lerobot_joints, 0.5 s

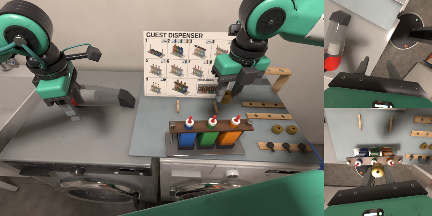R joints 117 62 -95 133 112 -95 -108, 393 -254 265, 0 0 -100, -2 -100 0, 33. L joints 103 45 -84 124 -74 97 -8, 443 158 251, 0 0 -100, -100 -3 0, 54. Torso joints 631. Base. Camera 131 -16 569, 64 -13 -76, -20 -98 0
{"right_j1.pos": 117.2, "right_j2.pos": 62.3, "right_j3.pos": -95.1, "right_j4.pos": 132.7, "right_j5.pos": 112.1, "right_j6.pos": -95.5, "right_j7.pos": -108.2, "right_grip.pos": 30, "left_j1.pos": 102.9, "left_j2.pos": 44.6, "left_j3.pos": -84.2, "left_j4.pos": 123.9, "left_j5.pos": -74.2, "left_j6.pos": 97.2, "left_j7.pos": -7.8, "left_grip.pos": 49, "t1.pos": 631.5, "forward.pos": 0.0, "left.pos": 0.0, "turn_left.pos": 0.0}

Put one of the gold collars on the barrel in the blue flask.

{"right_j1.pos": 112.3, "right_j2.pos": 47.3, "right_j3.pos": -95.0, "right_j4.pos": 132.7, "right_j5.pos": 108.9, "right_j6.pos": -88.0, "right_j7.pos": -123.1, "right_grip.pos": 22, "left_j1.pos": 103.0, "left_j2.pos": 44.6, "left_j3.pos": -84.1, "left_j4.pos": 123.9, "left_j5.pos": -74.0, "left_j6.pos": 97.3, "left_j7.pos": -7.7, "left_grip.pos": 49, "t1.pos": 630.3, "forward.pos": 0.0, "left.pos": 0.0, "turn_left.pos": 0.0}
